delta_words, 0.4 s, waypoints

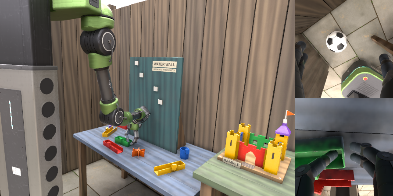R -98 554 1247, -13 97 -19, 82 0 -57, 21, tips 0 -20 146, 12 19 147, -12 19 147. L -867 502 1474, -2 100 4, 99 1 16, 126, tips 0 75 145, 12 -74 147, -12 -74 147. Base. Camera 588, 1 18 98, 100 -4 0

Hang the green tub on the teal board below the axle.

R near 1 tipaway 0 close 9t500504500i500495500m500495500 L right 0 tipaway 0 B500500500
